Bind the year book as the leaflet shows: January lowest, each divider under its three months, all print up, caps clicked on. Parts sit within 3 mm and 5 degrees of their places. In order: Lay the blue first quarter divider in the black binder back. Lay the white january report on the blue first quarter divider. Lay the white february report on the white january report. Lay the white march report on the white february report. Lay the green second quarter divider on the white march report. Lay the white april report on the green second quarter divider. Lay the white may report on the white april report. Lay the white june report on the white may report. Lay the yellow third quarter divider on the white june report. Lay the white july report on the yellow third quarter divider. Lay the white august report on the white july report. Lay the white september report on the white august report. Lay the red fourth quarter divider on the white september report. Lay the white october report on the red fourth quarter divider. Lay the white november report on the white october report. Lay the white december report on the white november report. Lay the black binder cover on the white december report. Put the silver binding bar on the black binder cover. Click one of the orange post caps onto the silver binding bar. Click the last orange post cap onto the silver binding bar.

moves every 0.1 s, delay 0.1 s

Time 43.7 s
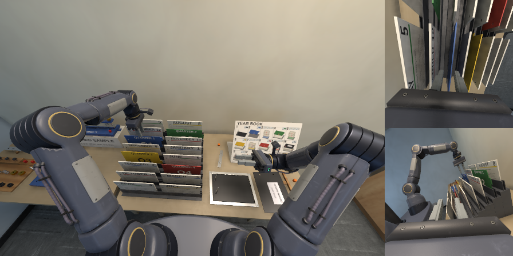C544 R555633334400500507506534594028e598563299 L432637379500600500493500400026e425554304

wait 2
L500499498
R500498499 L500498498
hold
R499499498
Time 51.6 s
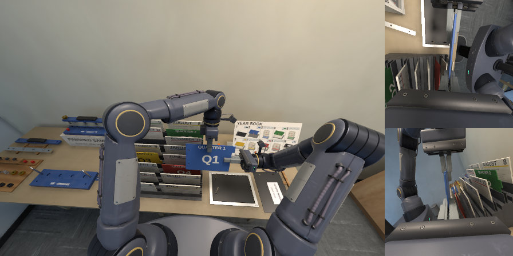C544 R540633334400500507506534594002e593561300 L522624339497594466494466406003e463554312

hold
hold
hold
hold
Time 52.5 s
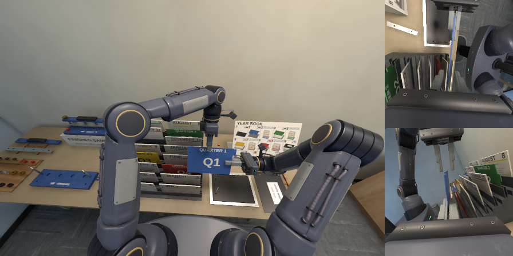C544 R542638332400500508507539592002e595564302 L522619342497594466494466406027e463554312

R531510492482502497500 L460514524511500499500
R532509493481502498500 L459519524512500499500
R533509493481502498500 L459521524513500500500
R533510493482502498500 L460522523513500500500
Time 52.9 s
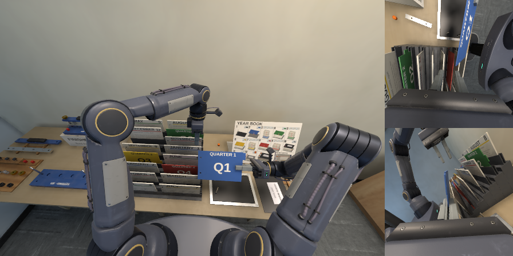C544 R556643329401505510511562578002e597567302 L507623353499598482493482402027e453551308

R531510494482502498500 L464525521511500499500
R529510495481502498500 L469529518509500499500
R524511496481502498500e510510500 L482529510506500500500
R520513497481502498500e511510499 L494525502
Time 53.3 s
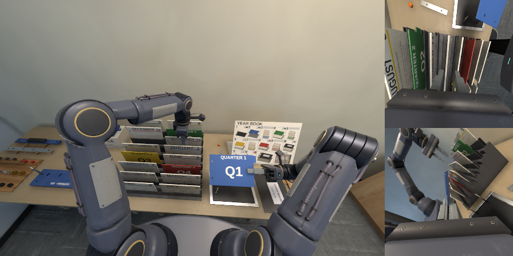C544 R570648327401511510515581557002e601570303 L492635362500600498493498400027e445550306

R514514498482502498500 L499514498
R509515499482502498500 L499504499
R504516500482502498500 L499500499
R501517500482502498500
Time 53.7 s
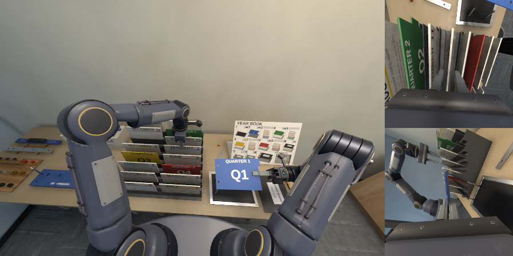C544 R577654326402516509519593531002e603575304 L490642363500600500493500400027e444551308

R500518501482502498500
R500518501483502498500
R499519501488501498500
R499519500494501499500
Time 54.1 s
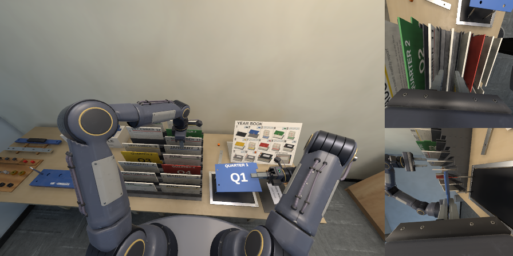C544 R578662326402521507521597507002e603580309 L490642363500600500493500400027e444551308

R499512499
hold
R499499499500500500500
hold
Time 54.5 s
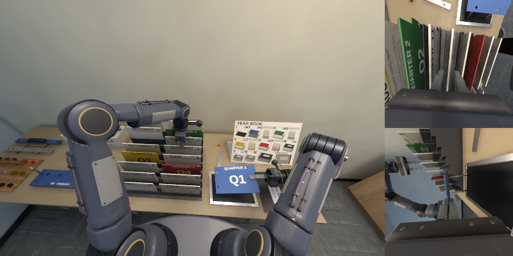C544 R578668327403522507522597499002e603584311 L490642363500600500493500400027e444551308

R499500500 L499501499
R500503500 L499507499
R501507500 L499514499
R500510500 L499518499
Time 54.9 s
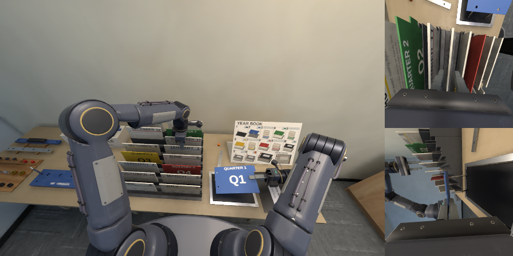C544 R578669327403522507522597498002e603585311 L490644363500600500493500400027e445551308

R499512499 L499518500
R499515499 L499517499
R499520499 L499515498500500500474
R499523499 L499509499
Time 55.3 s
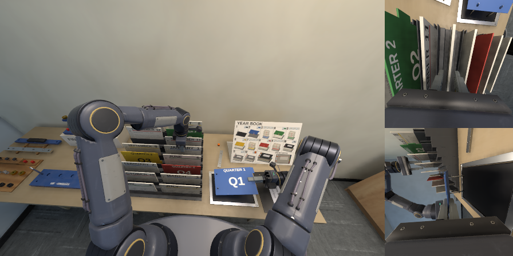C544 R578676327403522506522597498002e605590313 L490652363500600500493500400027e446553311

R499525499
R499524499
R499521499
R499512499
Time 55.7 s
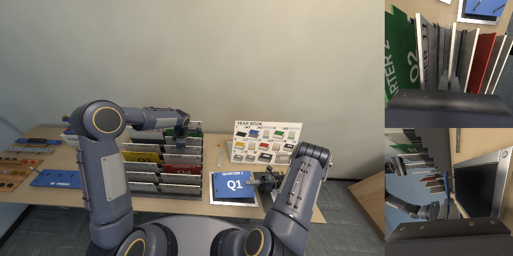C544 R578687327403522506522598498002e607600315 L490654363500600500493500400005e446554312

hold
hold
R499499499
R499499499500500500540
R499499499500500500540
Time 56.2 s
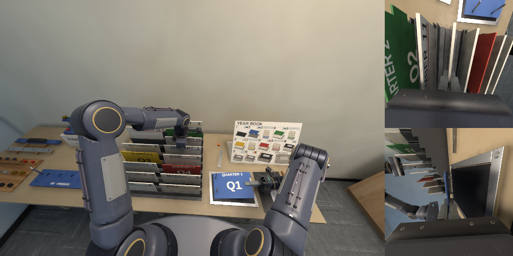C544 R578689327403522507522597498002e607603315 L490654363500600500493500400005e446554312

R499499499500500500540
R499499499500500500540
R500499499500500500540
R500499499500500500530
hold
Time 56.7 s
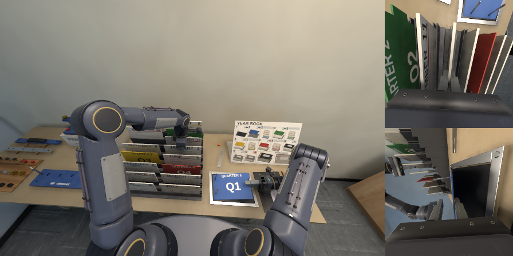C544 R578689327403522507522597498035e607603315 L490654363500600500493500400005e446554312

hold
R501499499 L499496499
R515499499 L499482499
R529498498501500500477 L499466498
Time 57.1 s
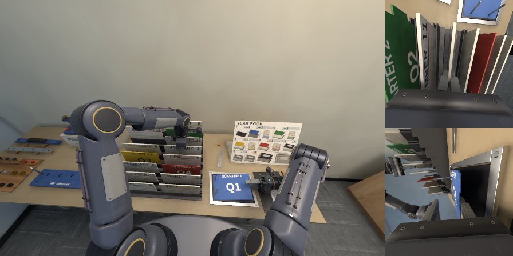C544 R579689327403522507522597498051e607603315 L490653363500600500493500400005e446554312

R530493497505499500500 L500453496
R522486499509499501500 L499448494501500500500
R505479501514499502500e510487487 L498445492
R489474503517498502500e505478489 L500447491
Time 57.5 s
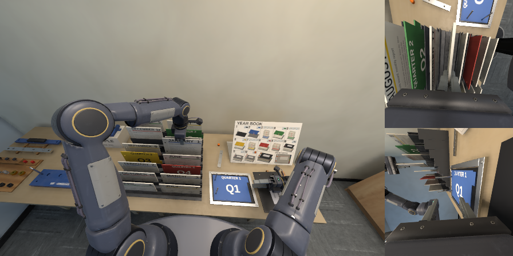C544 R589687326403522507522597503050e612604311 L490638362500600501493501400005e443548304

R482472503518498502500 L511456486497500500500
R481472504519498502500 L524467479493500500500
R482472503519498502500 L536488474488500501500
R482473503519498502500 L542507473486500501500
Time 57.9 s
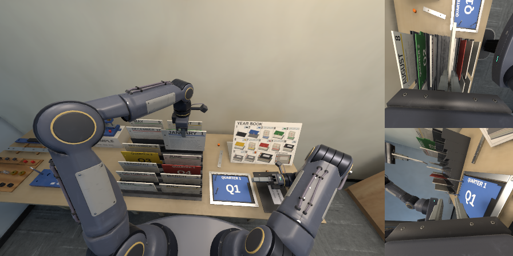C544 R585675328402516510519593532028e613594307 L496616356500600496493496400005e445545300

R482473503518498502500 L544516473485500500500
R482472503518498502500 L543516472486500500500
R482472502519498502500 L537513475488500500500
R482472502519498502500 L528510481491500500500
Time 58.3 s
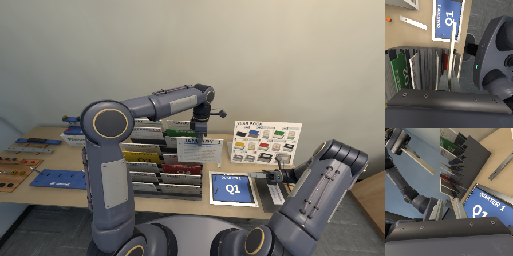C544 R577663330401511510515581557028e611585303 L514621344498597475494474404005e457551308

R482472503519498502500 L514506489495500500500
R481472503519497502500 L504502496498500500500
R481473502518497502500
R481472502518498502500
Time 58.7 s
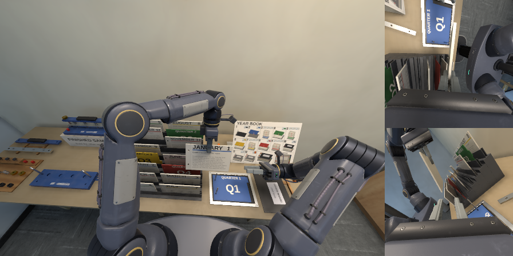C544 R569651332401506509511561578028e609576300 L522624339497594466494466406005e462554312

R481470502518498502500
R479470502517498502500
R477473502511499502500
R478479501505500501500
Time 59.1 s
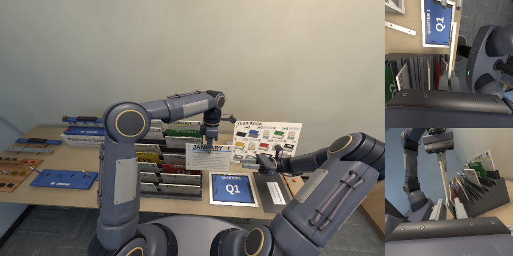C544 R561639333400501507507538592028e606569296 L522624339497594466494466406005e463554312

R486487499
hold
hold
hold
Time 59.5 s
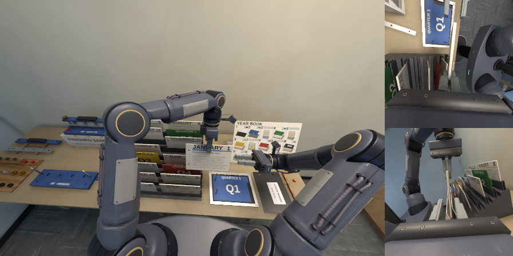C544 R555633333400500507507534594028e603564293 L522624339497594466494466406005e463554312

R489499500
R479499500
R473499500
R474500500
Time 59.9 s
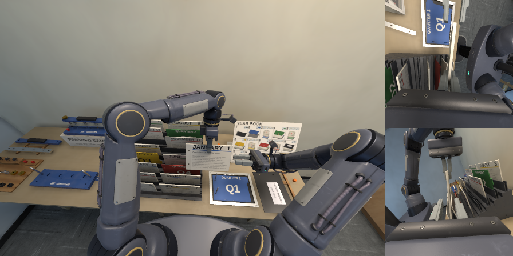C544 R551633334400500507506534594028e602564294 L522624339497594466494466406005e463554312

R475500500
R479499501
R487499500
R495499499
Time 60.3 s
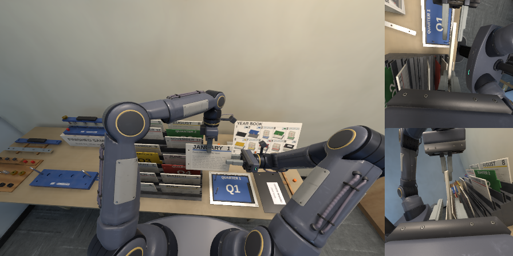C544 R541633335400500507506534594028e600563296 L522624339497594466494466406005e463554312

hold
R499499499500500500472
hold
hold
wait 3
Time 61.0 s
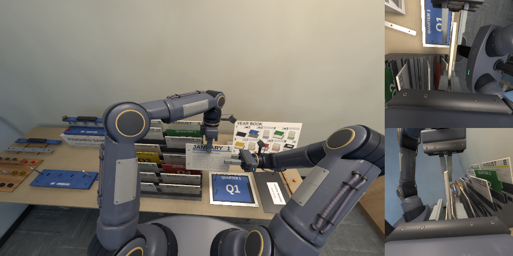C544 R540633335400500507506534594028e599563296 L522624339497594466494466406005e463554312

hold
hold
hold
hold
